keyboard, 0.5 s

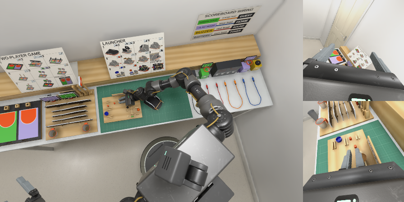R -230 1302 379, -79 62 -5, -7 0 100, 13. L -513 751 -134, -78 7 62, 56 -35 75, 110. Base. Camera 1385, 0 96 28, 100 0 0

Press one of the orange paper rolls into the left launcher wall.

R> a7 f10 e1
